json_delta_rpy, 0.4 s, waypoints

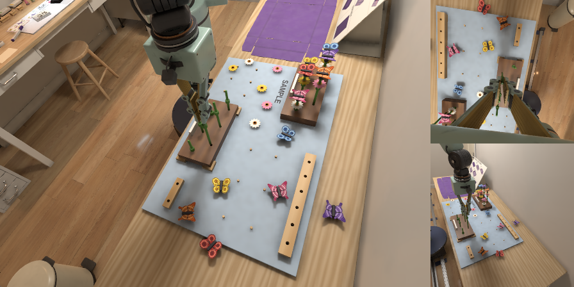R 675 201 1026, 0 0 -100, -33 -94 0, 7. Base. Camera 1092 349 1531, -53 -17 -83, -7 99 -15

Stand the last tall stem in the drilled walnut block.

{"arm": {"position": {"x": 0.0, "y": 0.0, "z": -4.0}, "rotation": {"roll": -0.2, "pitch": -0.2, "yaw": 0.5}}, "base": {"forward": -0.4, "left": 0.2, "turn_left": 0.0}}
